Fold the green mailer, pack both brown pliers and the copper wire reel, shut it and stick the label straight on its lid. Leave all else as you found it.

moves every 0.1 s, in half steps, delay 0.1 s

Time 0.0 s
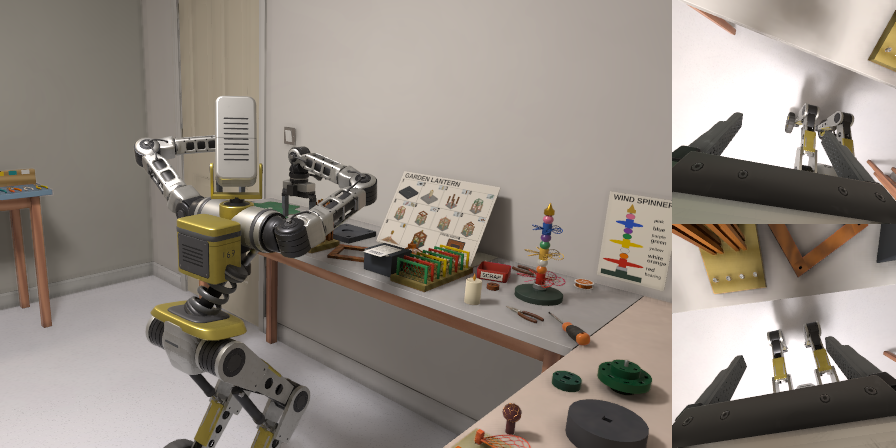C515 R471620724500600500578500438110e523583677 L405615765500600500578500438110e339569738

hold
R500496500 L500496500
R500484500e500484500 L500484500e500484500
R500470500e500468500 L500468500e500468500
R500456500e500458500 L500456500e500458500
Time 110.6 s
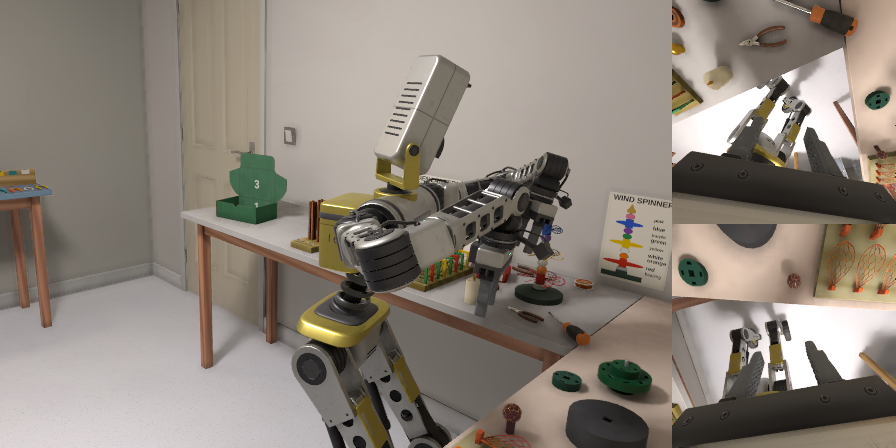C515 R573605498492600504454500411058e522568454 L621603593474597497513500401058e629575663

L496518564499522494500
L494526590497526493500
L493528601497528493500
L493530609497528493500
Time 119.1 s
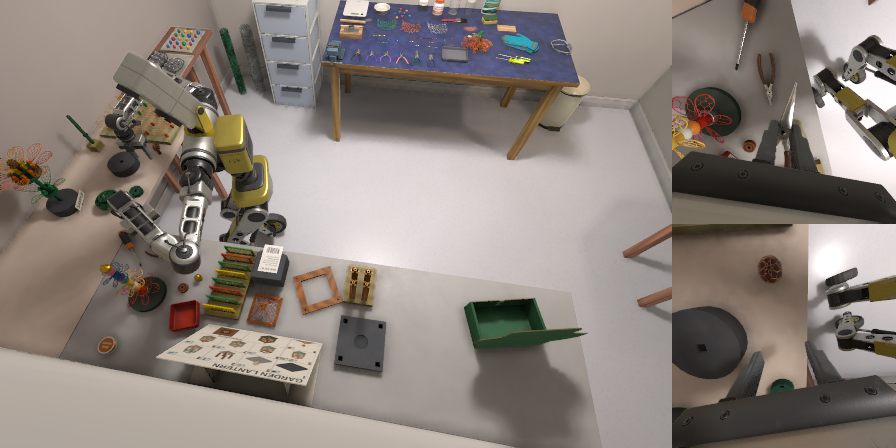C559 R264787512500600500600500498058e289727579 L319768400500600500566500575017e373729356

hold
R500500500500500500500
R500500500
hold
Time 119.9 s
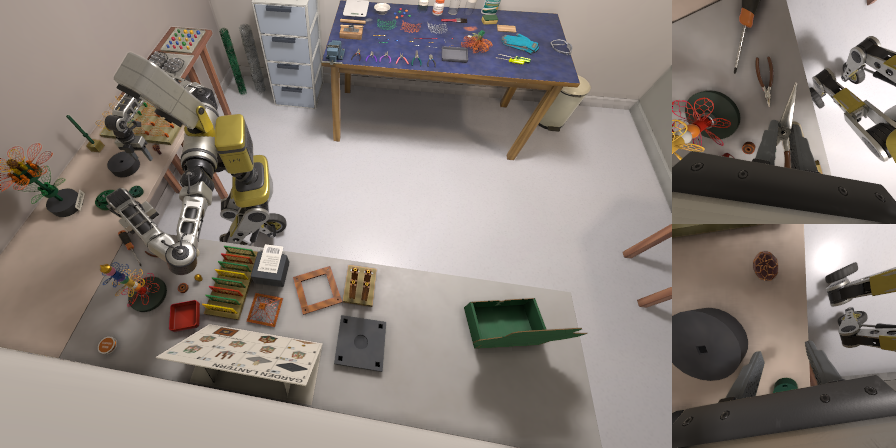C559 R264788510500600500600500496058e288727578 L319767400500600500566500575017e373729355

R499500498 B500500537
L502498499 B500500544
B500500550
B500500557
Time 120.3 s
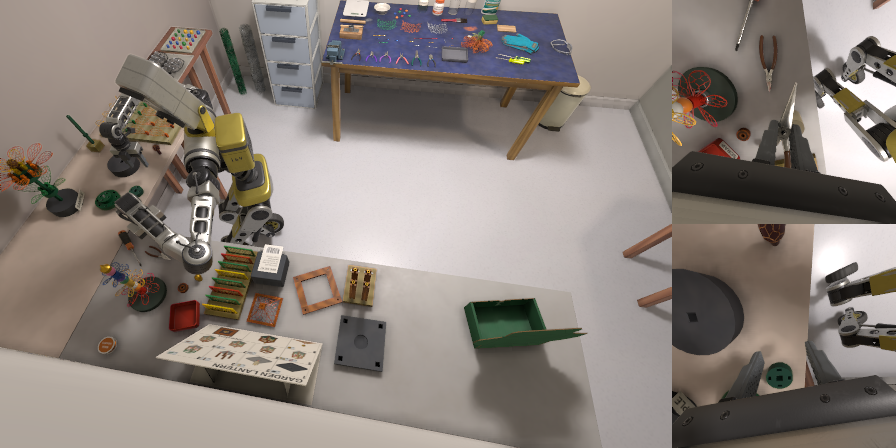C559 R262788496500600500600500509058e275727565 L330767394500600500556500583017e392729357

L502500499 B500500563
R499500498 B500500568
B500500572
B500500576
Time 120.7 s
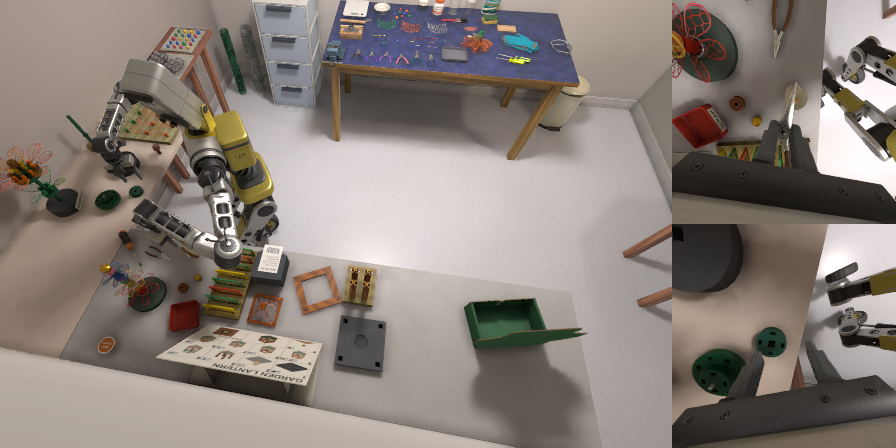C559 R262788477500600500597500525058e265727549 L346767388500600500541500591017e411729361

B500500580
B500500582
B500500583
B500500583
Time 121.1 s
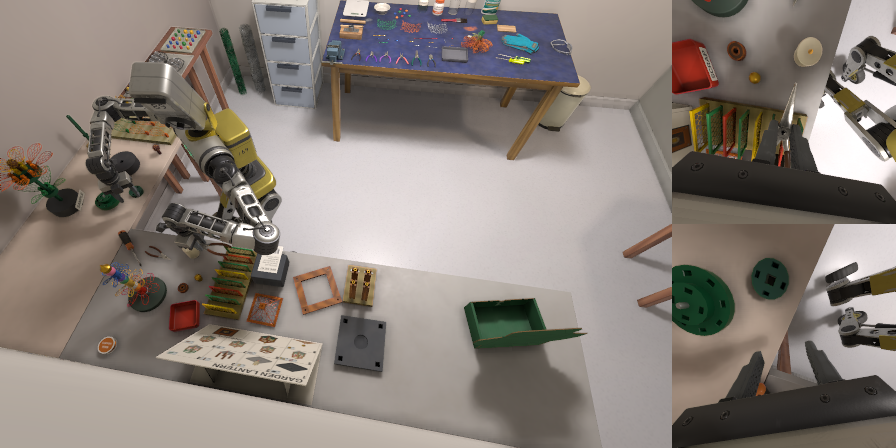C559 R267788451500600500588500547058e253727522 L370768385500600500519500598017e440729374

B500500582
B500500581
B500500579
B500500576
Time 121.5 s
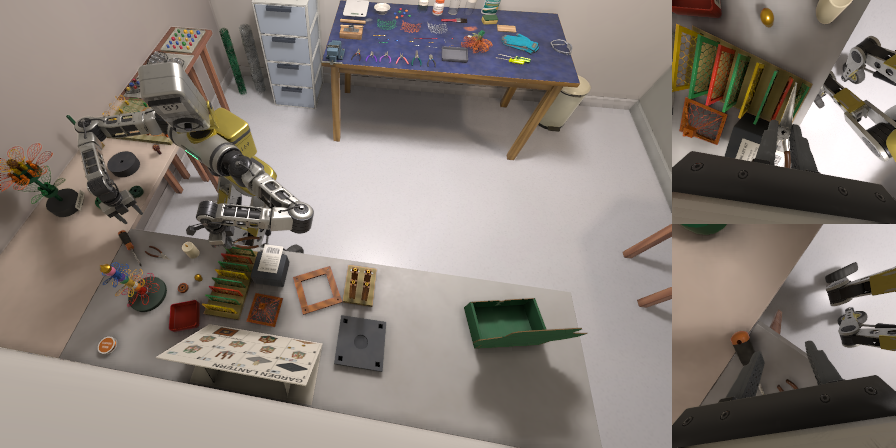C559 R279788427500600500574500567058e248727492 L396768388500600500494500600017e465729394

B500500572
B500500568
B500500562
B500500556
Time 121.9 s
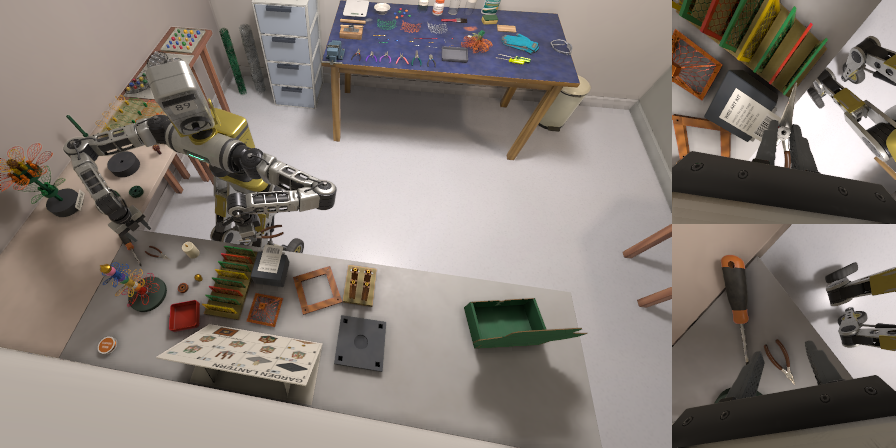C559 R295788408500600500557500582058e250727464 L417768395500600500472500596017e483729417

B500500550
B500500543
R499500503 B500500536
B500500528
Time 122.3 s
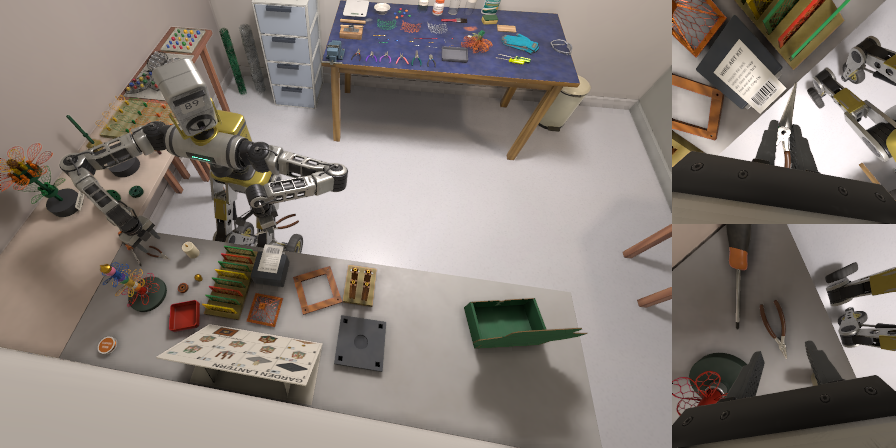C559 R309788396500600500543500590058e256727443 L431768404500600500456500590017e494729438

L497498499 B500500519
B500500511
R498500501
L500500500
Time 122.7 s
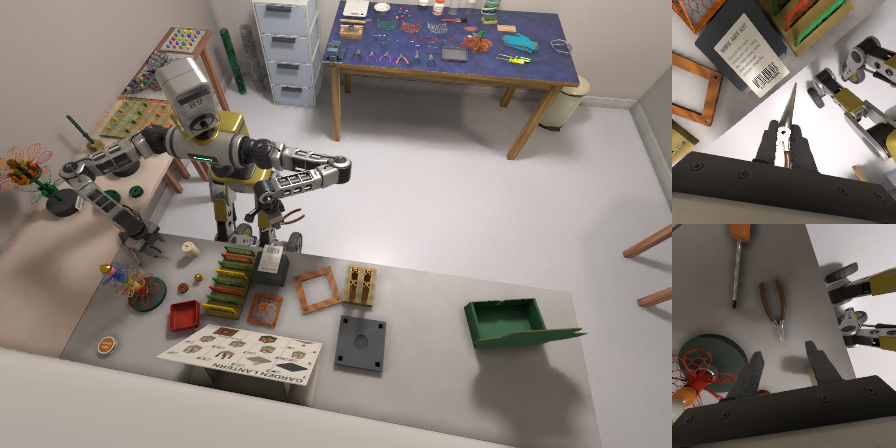C559 R313788393500600500538500592058e257727438 L435767407500600500452500588017e496729442

hold
hold
R494536500500502500480
R487572500500504500500
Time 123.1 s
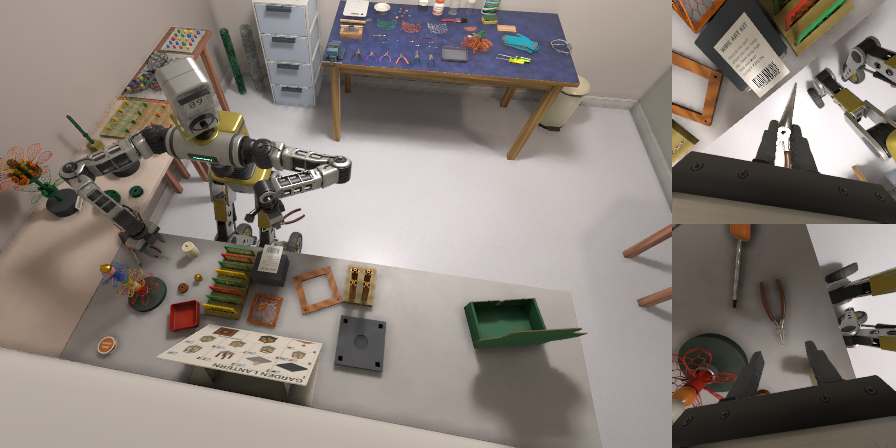C559 R313788393500600500538500592058e257727439 L435767407500600500452500588017e496729442

R485590501500506500500
R491582499500504500500
R496556499
R500524500
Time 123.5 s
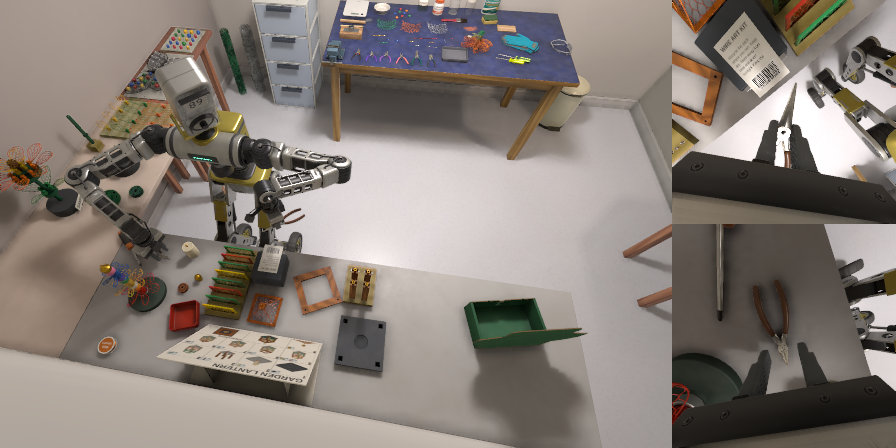C559 R311804393500600500541500591038e257734439 L435767407500600500452500588017e496729442

R500506500
hold
R500500500500500500462
hold
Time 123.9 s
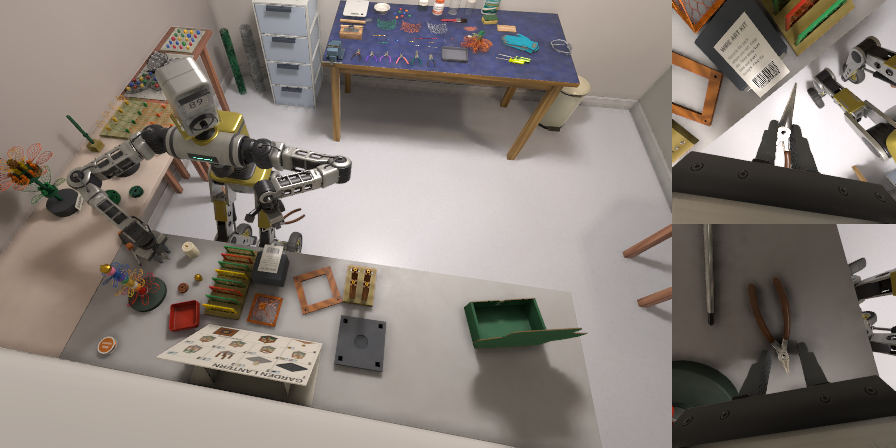C559 R311808393500600500541500591038e257736439 L435767407500600500452500588017e496729442

hold
hold
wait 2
R500488500
R500472500
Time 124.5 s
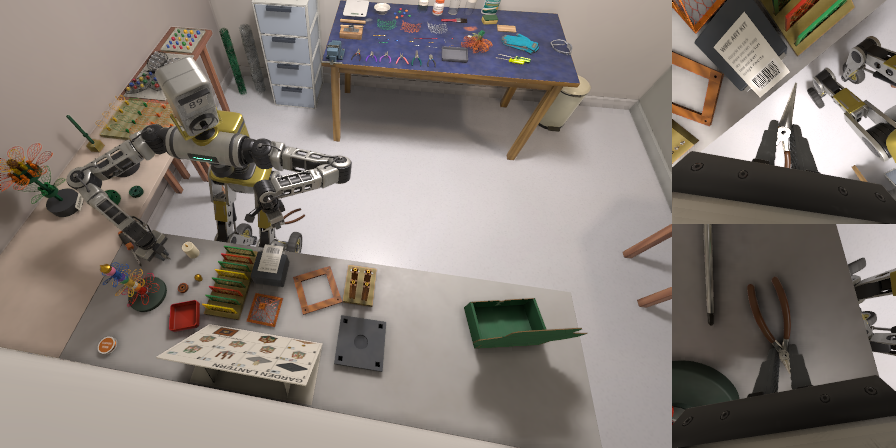C559 R311808393500600500541500591015e257736439 L435767407500600500452500588017e496729442

R500452500
R499436503
R499418509500496500500
R499406515500490500500e490456514
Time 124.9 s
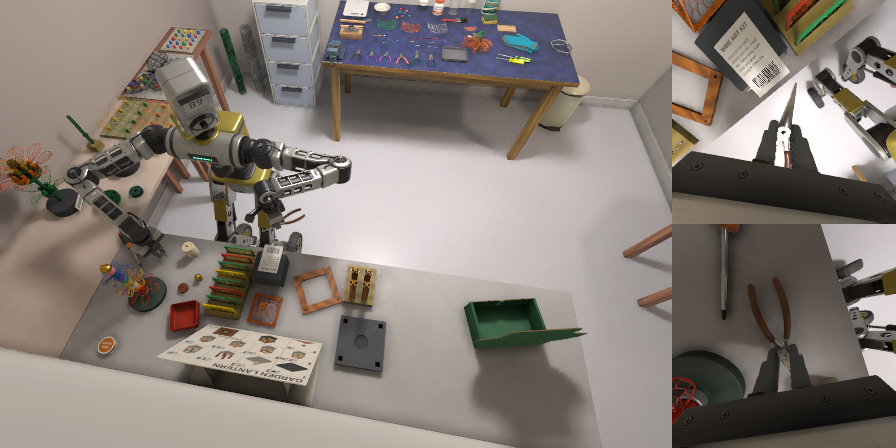C559 R311798393500600500541500591015e256732440 L435768407500600500452500588017e496729442

R498402524500488500500e489452518
R495406534502486499500e489456523
R491410543503486501500
R492412551500486500500
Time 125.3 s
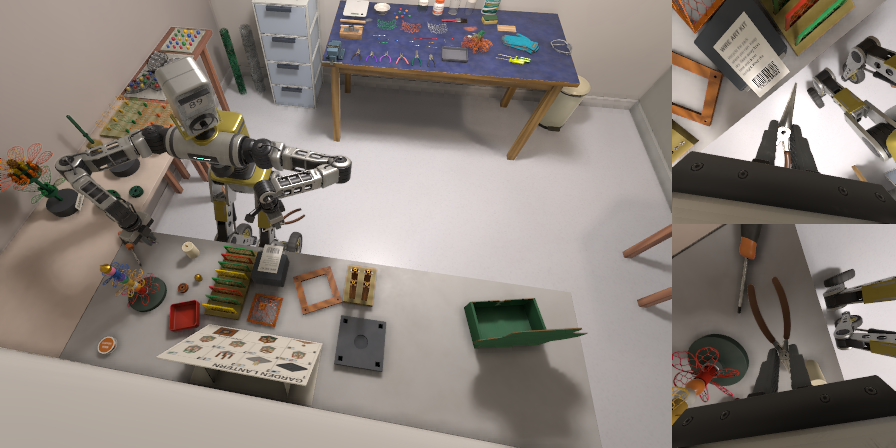C559 R310778398500600500533500594015e254723444 L435768407500600500452500588017e496729442

R492416556500486500500
R490420556502486499500
R493434549503486501500
R496452537501486502500
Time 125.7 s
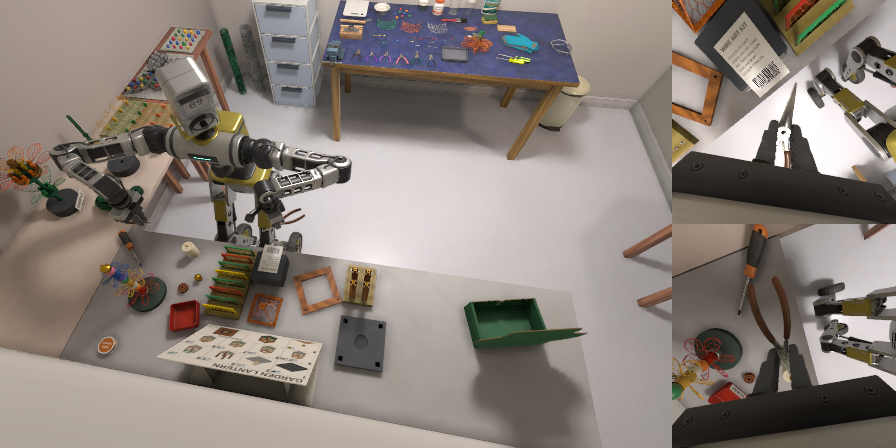C559 R308759410500600500523500597015e250716452 L435767407500600500452500588017e496729442

R498474518
R498492505
R500500500502500499500
R500500500
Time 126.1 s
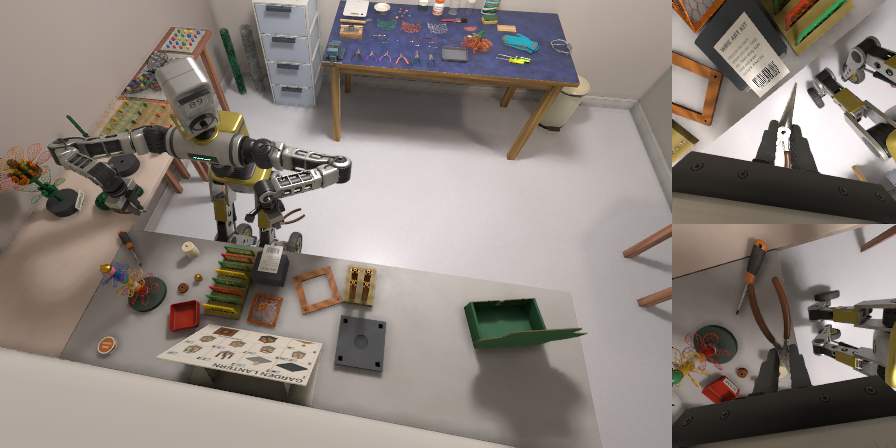C559 R307753415500600500517500599015e249714454 L435767407500600500452500588017e496729442

hold
B499500505
B497500513
B494500523
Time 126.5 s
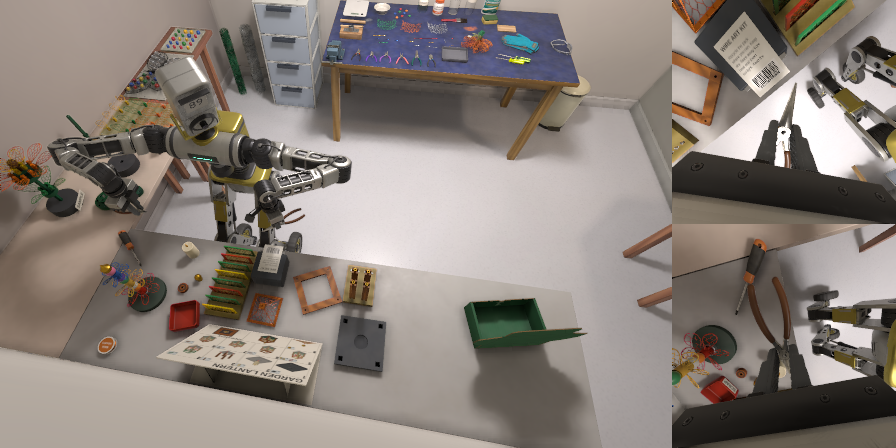C559 R308753415500600500516500599015e250714454 L436767407500600500451500587017e496729443

R502500499 B491500532
B489500541
B487499549
B485499556
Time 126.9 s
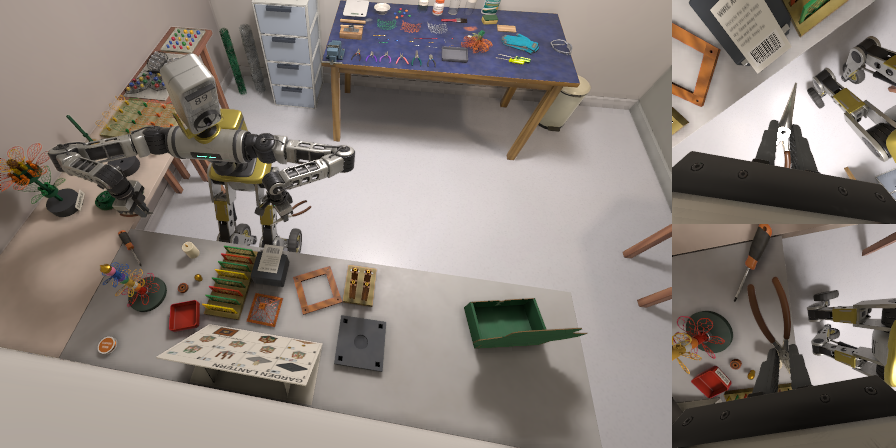C559 R315753412500600500507500600015e254714446 L443767417500600500444500583017e500729458

L501498502 B483499563
B481499569
B480499573
R500498500 L501500502 B480498577
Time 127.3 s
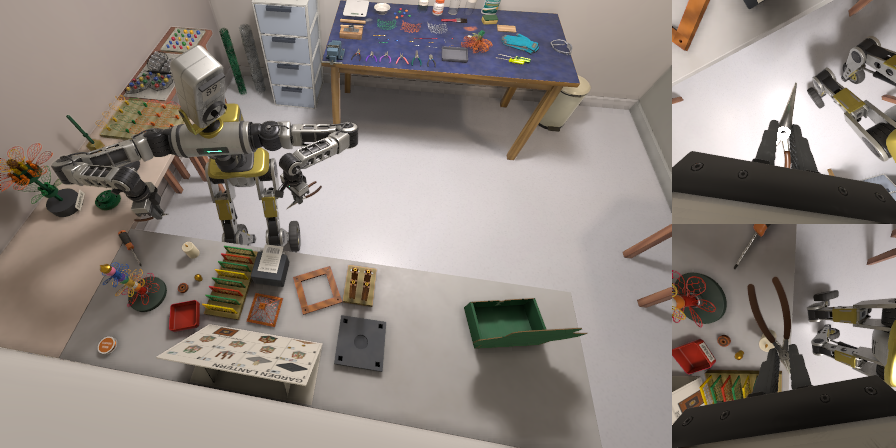C559 R331753410500600500489500599015e264714432 L456767438500600500429500571017e504729490

B479498580
R500500500 B478498581
R501500502 B478499581
B479499581
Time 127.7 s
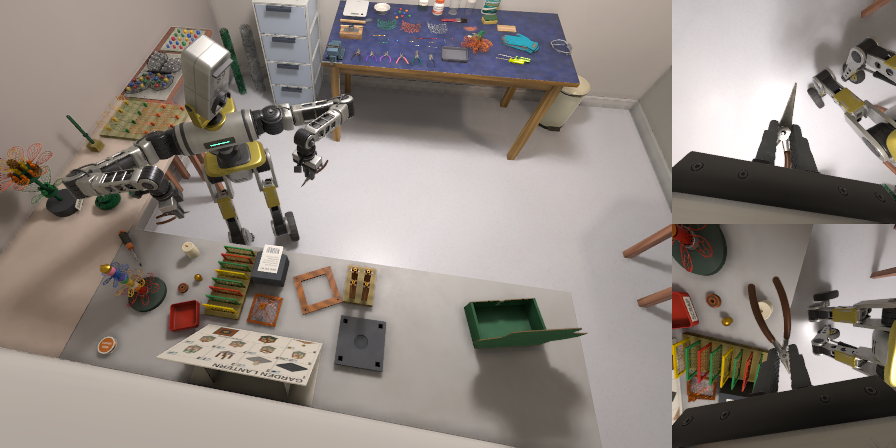C559 R353753412500600500462500593015e286714414 L466768473500600500413500549017e497729540

B479498580
B480498576
B481499572
B482499567
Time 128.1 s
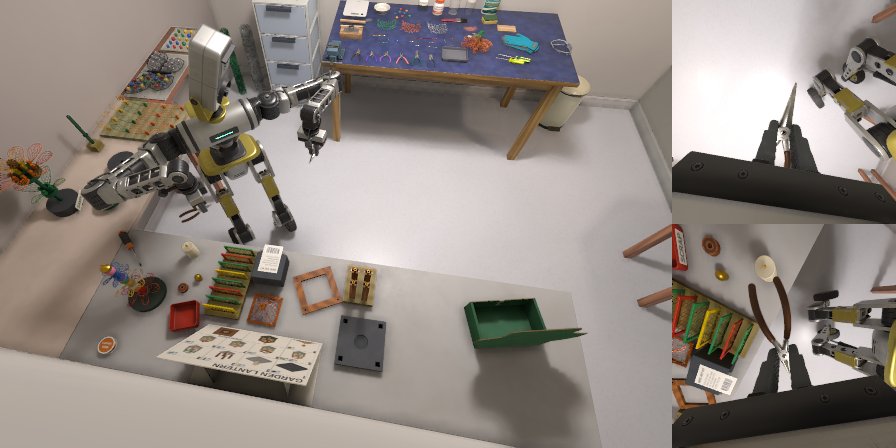C559 R370753418500600500444500583015e301714406 L468768501500600500405500530017e487729568

B484499561
B486499554
R499500498 L499498498 B488499546
R499500498 B490500538
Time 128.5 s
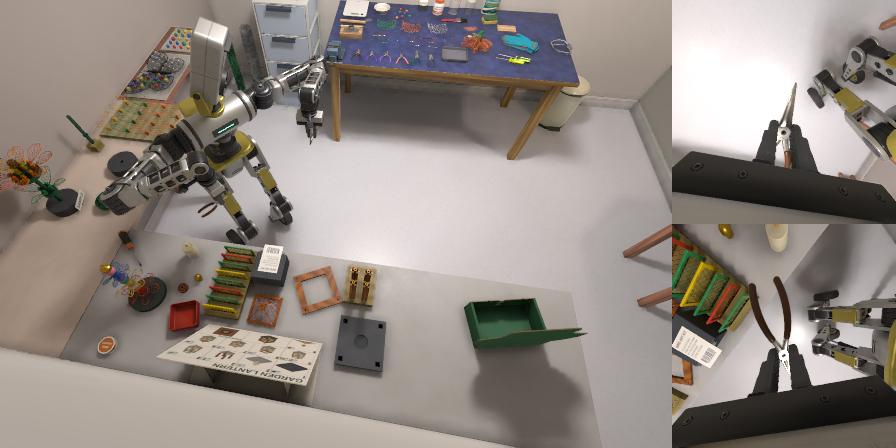C559 R384753426500600500430500571015e318714401 L464768525500600500401500512017e470729595

B492500530
B495500520
L501500497 B497500510
R497500499 B501500504
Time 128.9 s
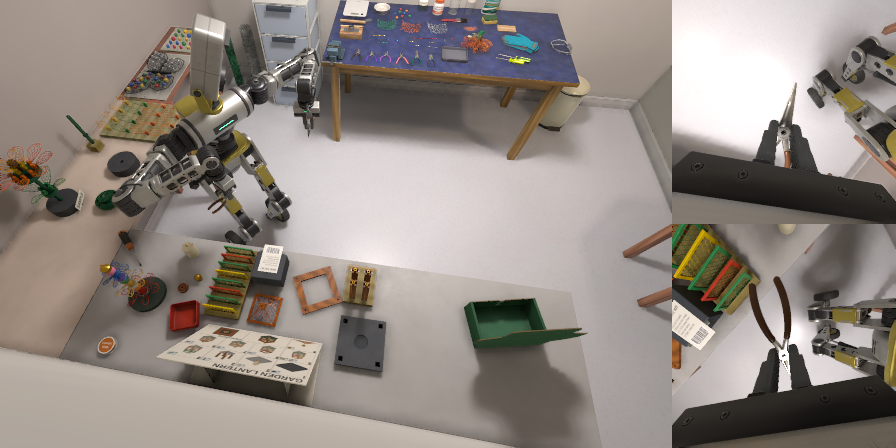C559 R390753431500600500423500564015e327714400 L460767538500600500400500502017e460729608

B506500506
B513500512
B520500520
B527501526
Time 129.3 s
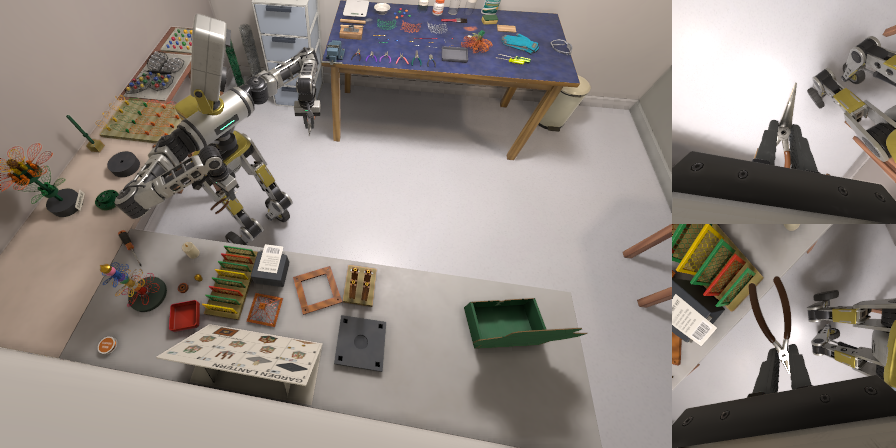C559 R393753430500600500422500562015e331714398 L462767538500600500400500500017e460729608

L500500500 B533501532
B540502538
R502500499 B545502544
B550502549
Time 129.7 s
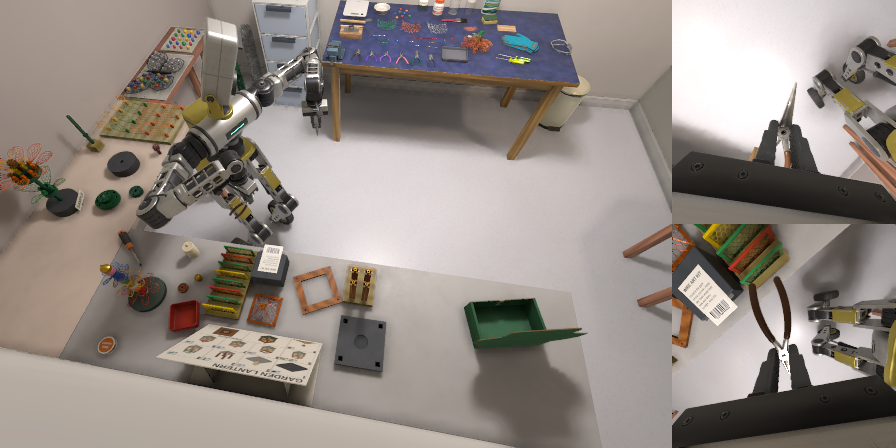C559 R413753425500600500416500555015e354714387 L471767539500600500400500491017e463729608

R503500501 B555502553
B560503558
B563504561
L501500502 B566504564
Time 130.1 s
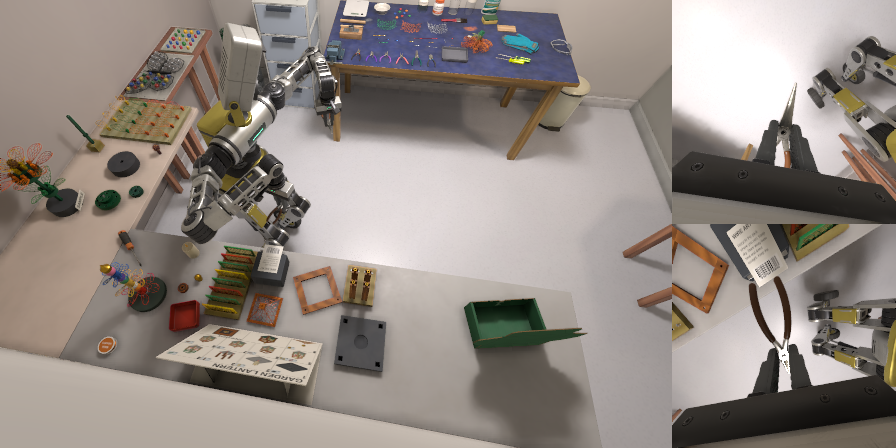C559 R452753420500600500408500538015e407714371 L488767543500600500404500473017e468729610

B569504567
B571505569
B572505570
B572505570
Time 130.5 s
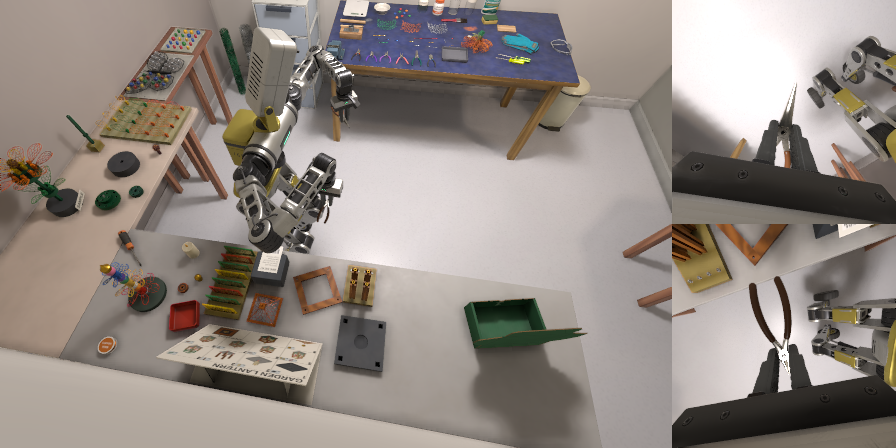C559 R490753422500600500402500522015e448714367 L504767549500600500410500456017e471729612

B572505570
B572504570
B571504569
B569504566
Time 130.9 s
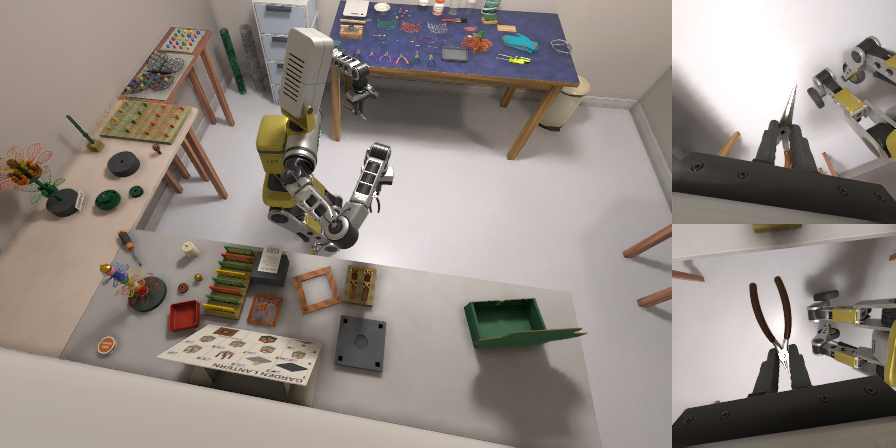C559 R539753436500600500400500498015e518714373 L523767563500600500423500436017e477729616

B566504563
B562504560
B558503557
B554503553
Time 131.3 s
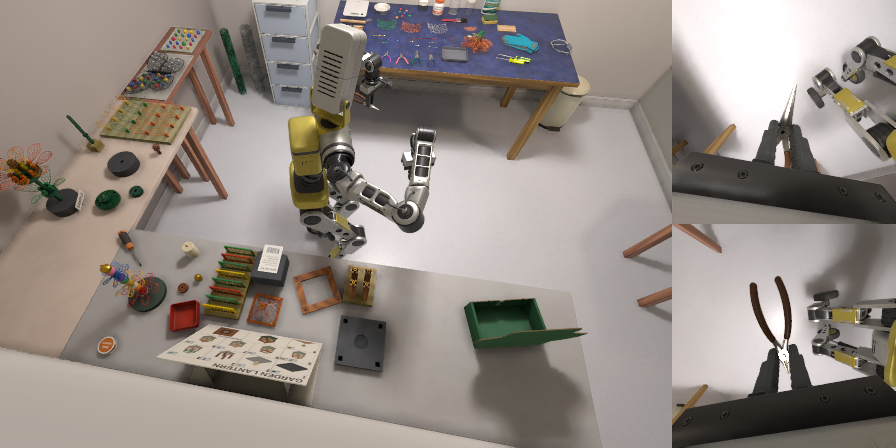C559 R571753453500600500402499481015e555714385 L534767575500600500435500424017e479729619

B549502548
B544502542
B538501537
B532501531
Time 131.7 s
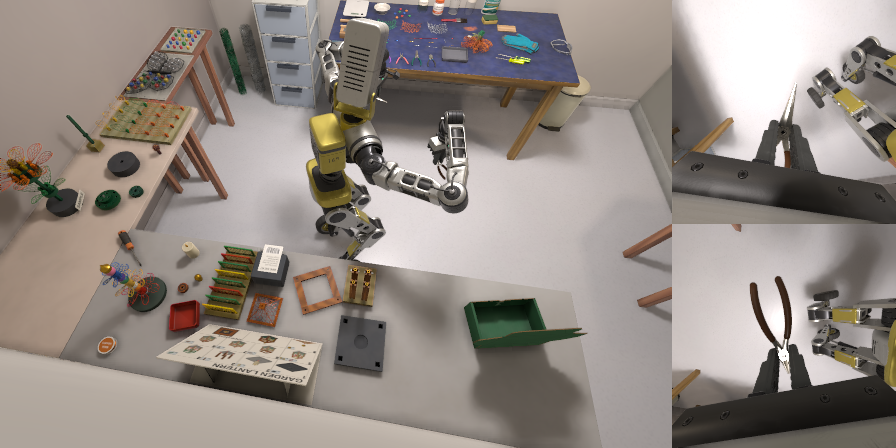C559 R597753471500600500406499467015e590714402 L542768587500600500446500416017e481729623

B525501525
B518500518
R499500496 L500498500 B512500511
R499500496 L501498497
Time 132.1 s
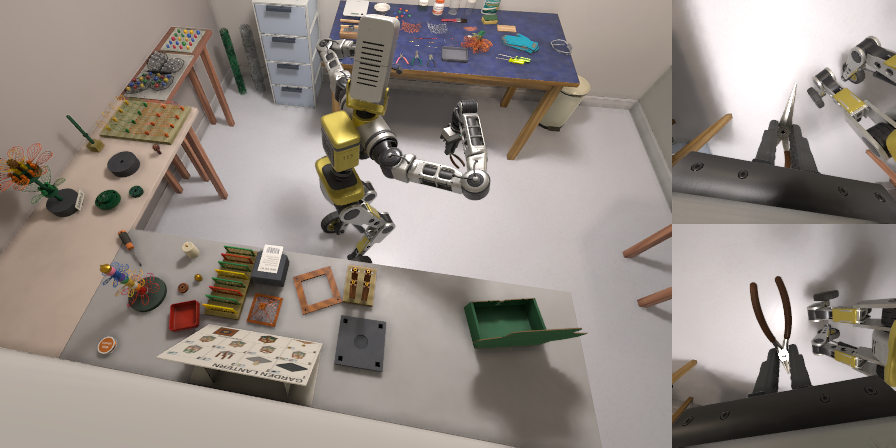C559 R609753483500600500408499460015e608714413 L545768594500600500453500412017e482729625

B502500498
B503500493
B507500487
B511500481
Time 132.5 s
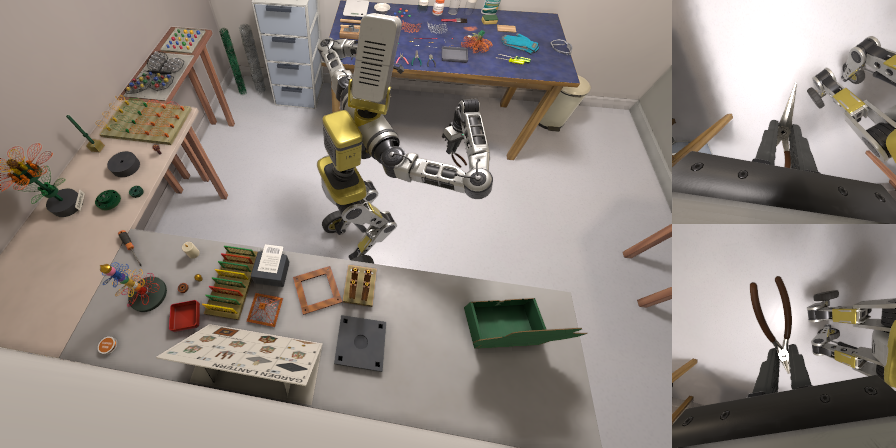C559 R610753483500600500408500460015e609714413 L547767594500600500453500412017e484729625

B514499475
B517499470
R499500498 B520499464
B522500459
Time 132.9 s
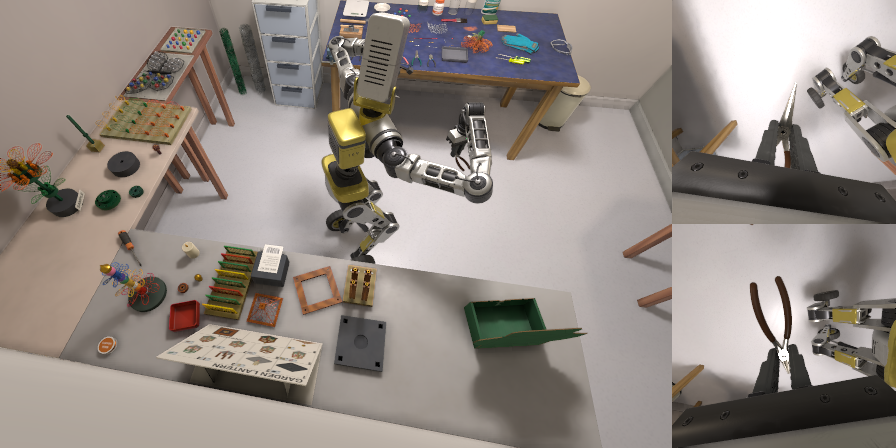C559 R615753477500600500405500468015e608714406 L561767593500600500446500416017e505729630

L502500499 B525499454
B527499449
B530498444
B532498440
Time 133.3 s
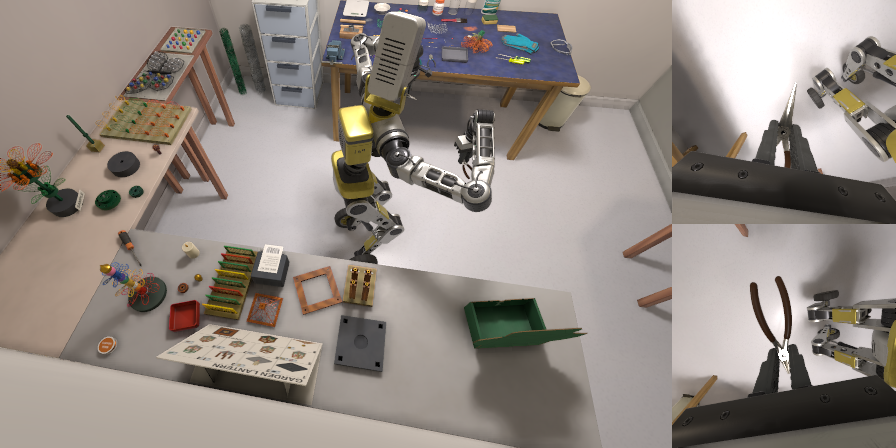C559 R621753468500600500402500480015e605714400 L582767590500600500436500423017e527729634

B534498436
R501500497 B536498432
B538498429
L502498499 B540497426
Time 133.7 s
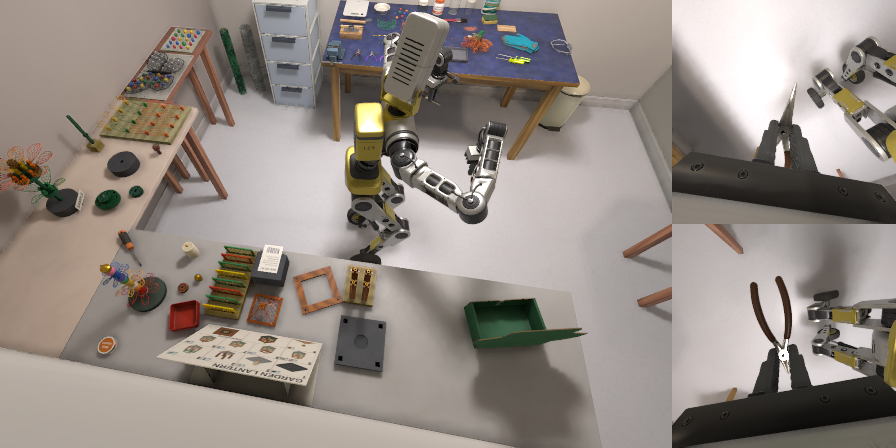C559 R627753452500600500400500499015e599715388 L612768580500600500422500437017e567729633

B542497423
B543497420
B543497418
B544496417
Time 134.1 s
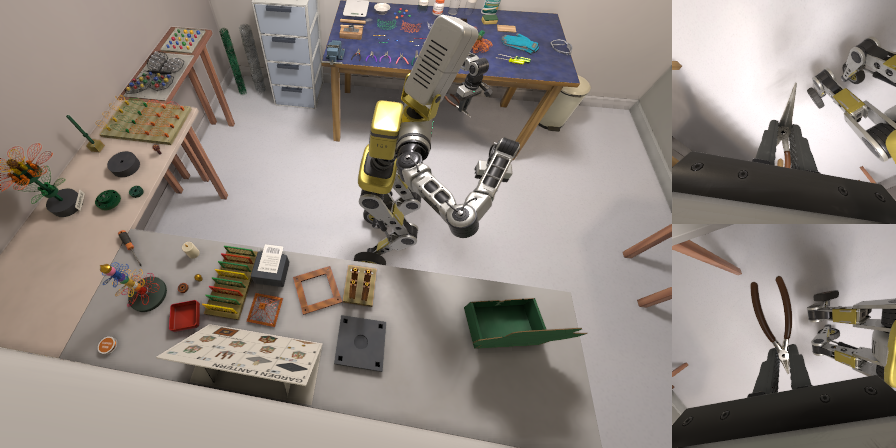C559 R631753430500600500403500525015e585715374 L650767556500600500409500459017e626729617

B545496416
B546496415
B546497414
B546497413
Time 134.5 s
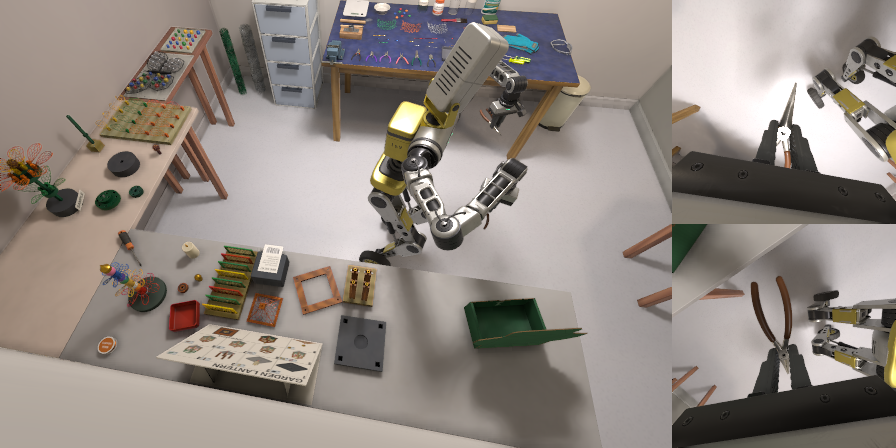C559 R630753410500600500411500546015e574715367 L676767529500600500402500481017e661729598

B546496414
B546496415
B545497416
B544497417
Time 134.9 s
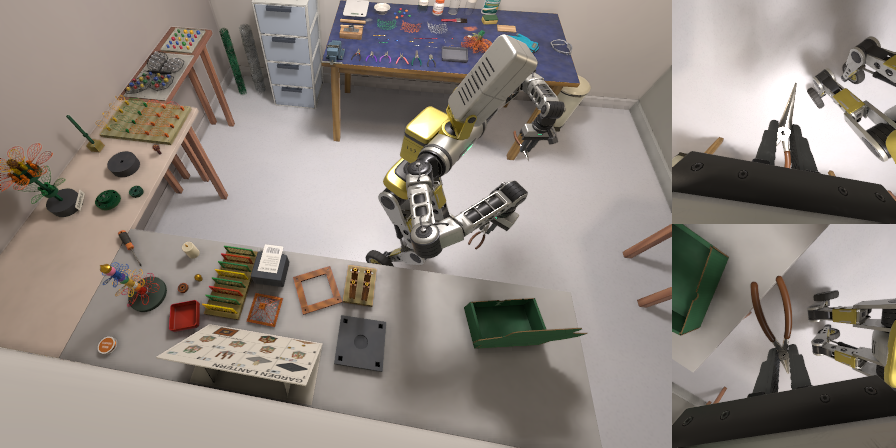C559 R623753388500600500426500567015e558715361 L698767492500600500400500506017e701729562

B543497419
B542497421
B541497424
B539497427
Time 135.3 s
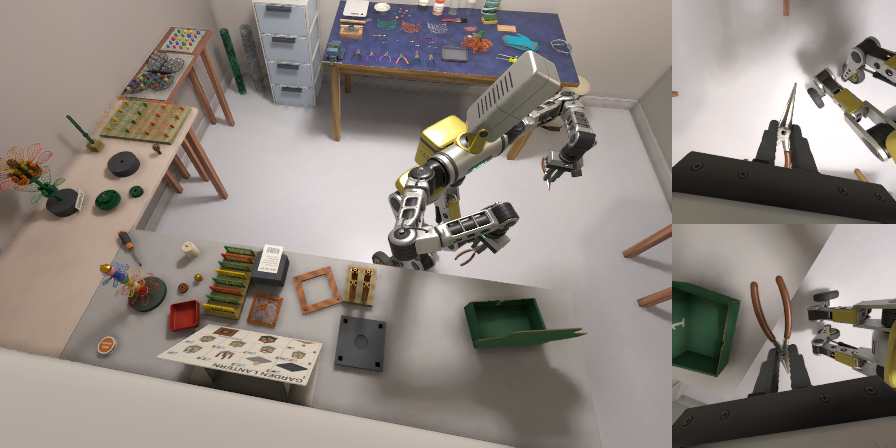C559 R611753370500600500444500583015e542715360 L710767452500600500405500531017e730729519

B538497430
B536498434
B533498438
B531498442
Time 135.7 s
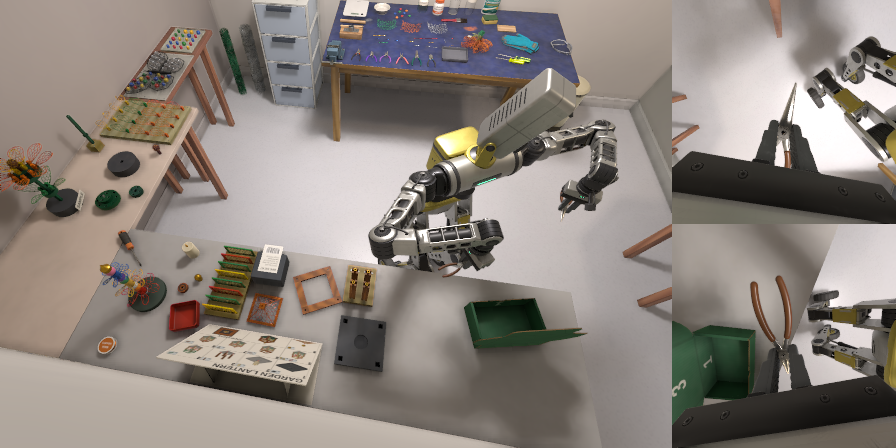C559 R597753357500600500463500593015e527715361 L711767416500600500413500550017e745729478

B529499446
B526499451
L501500502 B523499456
R501498502 B521499461
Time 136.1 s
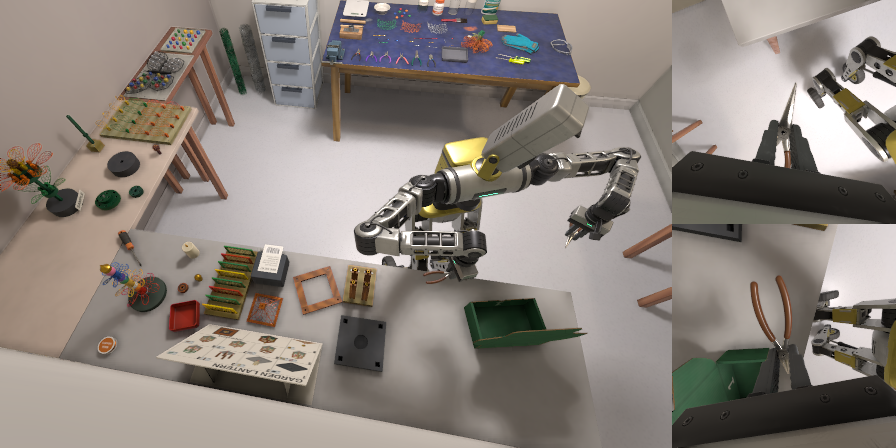C559 R585753349500600500479500598015e517715365 L707767389500600500423500564017e751729444

B518500466
B515500472
B512500477
L501498502 B509500483
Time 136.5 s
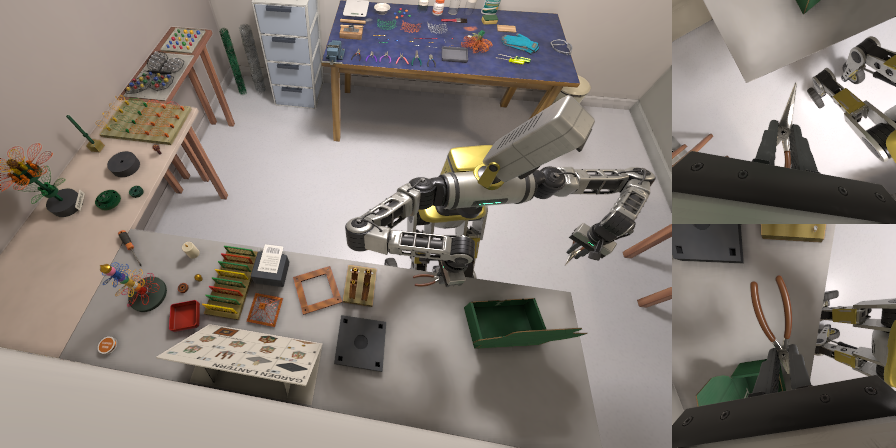C559 R577753345500600500490500600014e510714369 L702767371500600500431500572017e751729419

R502500499 B506500489
B503500495
L501500502
hold
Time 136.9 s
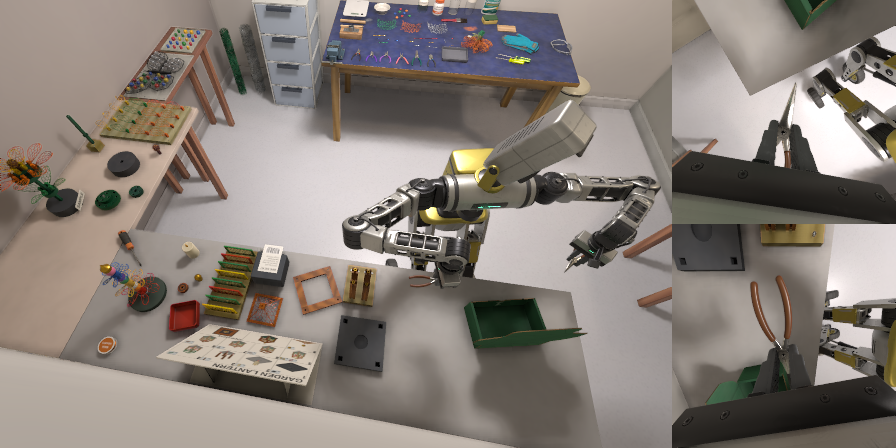C559 R575753344500600500493500600014e509714369 L701767366500600500433500574017e751729415

hold
hold
L482504479500514500500
L462508456500530500500
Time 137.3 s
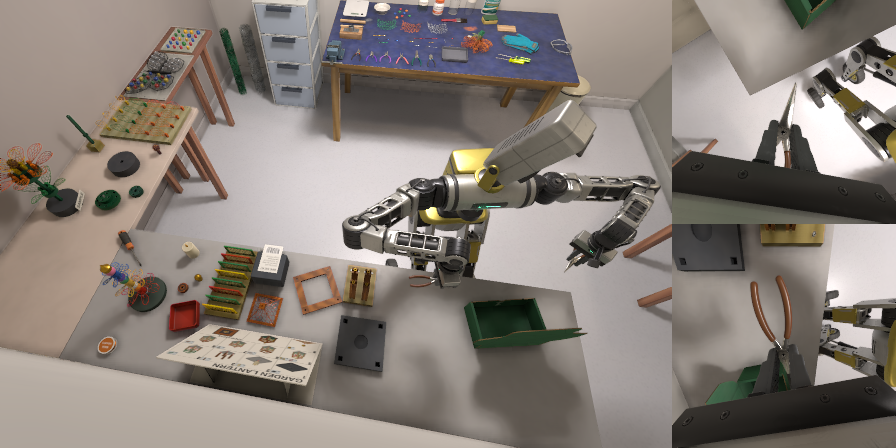C559 R575753344500600500493500600014e509714369 L701768367500600500433500574017e751729415

L447510438500536500500
L439512428500536500500
L436514425500536500500
L434514423500536500500
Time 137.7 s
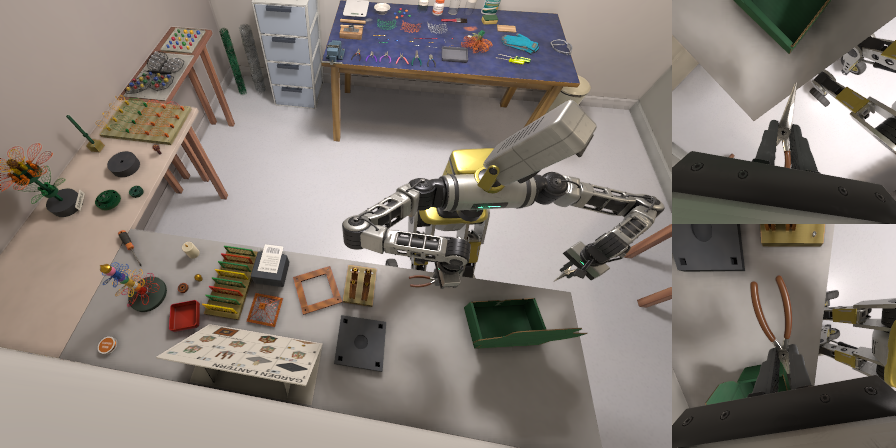C559 R575753344500600500493500600014e509714369 L690770354500600500453500588017e747733395

L432512426500536500500
L429514429498536501500e444500418
L423516435498534501500e440488423
L419518443498534501500e436492429
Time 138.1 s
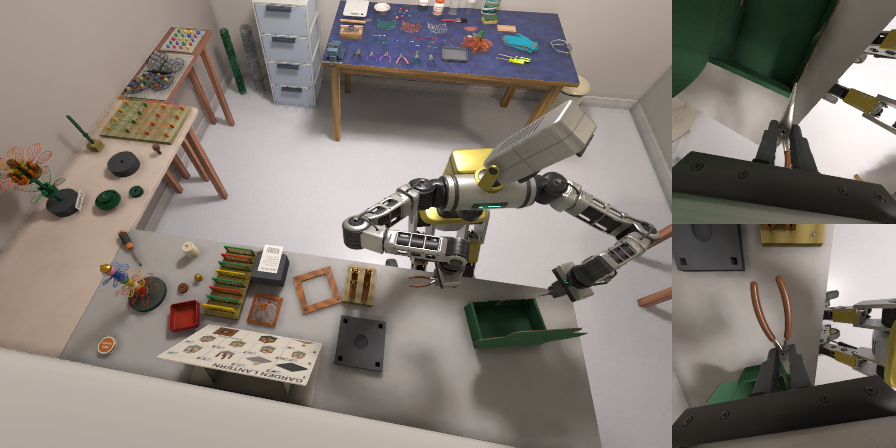C559 R575753344500600500493500600014e509714369 L676773338500600501478499598017e736736374

L412520454498536501500
L409520463498534501500
L406522473500526500500
L407522477500518500500
